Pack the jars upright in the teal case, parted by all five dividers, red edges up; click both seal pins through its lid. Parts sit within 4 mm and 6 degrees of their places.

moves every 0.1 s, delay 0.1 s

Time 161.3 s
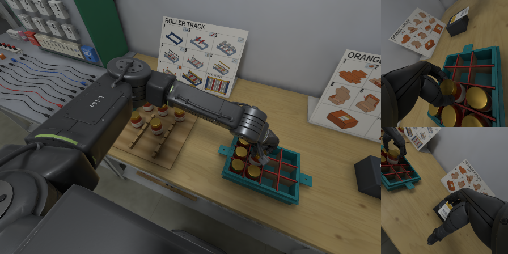C551 R629585258500600500516500599081t513490603i518589604m503590605r489590602l476588586e605523166 L560621316499600500407500464034t511486604i520440605m505440606r491464547l482465543e467562331 E523552

L498520499e502509498
L498516500
L498512499
hold
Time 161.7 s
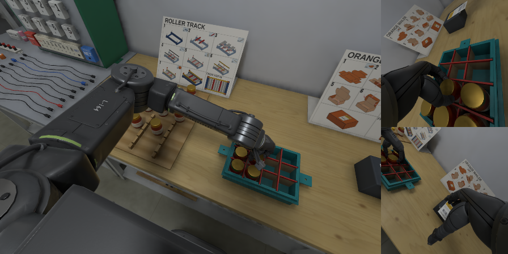C551 R629585258500600500516500599081t513490603i518589604m503590605r489590602l476588586e605523165 L560628316500600500407500464034t511486604i520440605m505440606r491464547l482465543e468566331 E523552

hold
hold
hold
L499500500500501500500t501489498i500505499m500506498
Lt499500500i500501500m500501500
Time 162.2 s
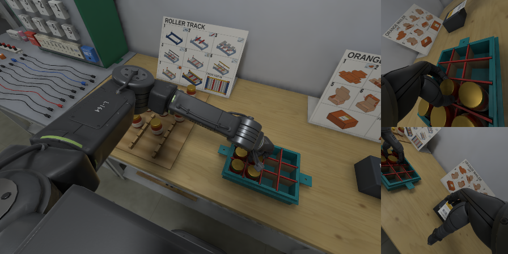C551 R629585258500600500516500599081t513490603i518589604m503590605r489590602l476588586e605523166 L560629316500600500407500464034t512486604i520440605m505440606r491464547l482465543e468567330 E523552

Lt500501500i500499500m500499500
L499498500t500501500i500498500m500498500
L499488500t500501500i500497500m500497500
L497477501t500502500i500497500m500497500
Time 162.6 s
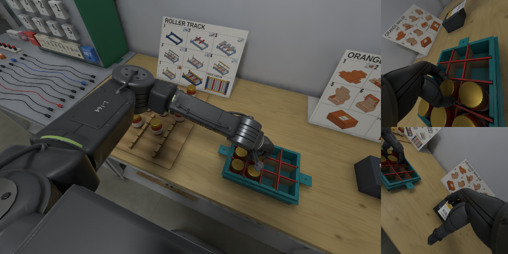C551 R629585258500600500516500599081t513490603i518589604m503590605r489590602l476588586e605523166 L560629316499600500406500465038t511489604i520438605m505438606r491464547l482465543e468566331 E523552

L490463505t501507500i500491500m500490500r500502502l500502502
L480457511t501509500i500488500m500488500r500501503l500501502
L466463521t501506500r500502506l500502504
L452477531e447478504
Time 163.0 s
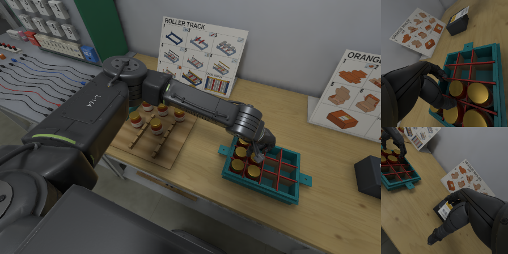C551 R629585258500600500516500599081t513490603i518589604m503590605r489590602l476588586e605523166 L557619318500600501406500465055t512495604i520428605m505428606r492465549l482466545e465562332 E523552

L443489537r500500503
L438495540r500500502l501500501
L437498541r500500502l501500501
L436499541
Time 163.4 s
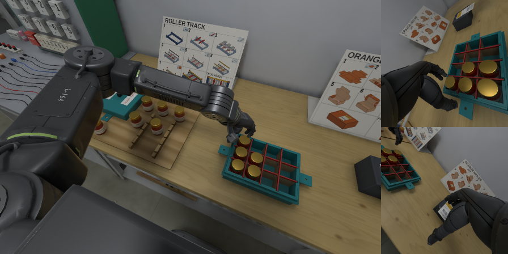C551 R629585258500600500516500599081t513490603i518589604m503590605r489590602l476588586e605523165 L541615329500600500406500465059t512497604i520425605m505425606r492466554l482467548e448556333 E523552

L436500542l500500501e441490484
L436499542r500500501l500500501
L436499542l500500502
L436500542
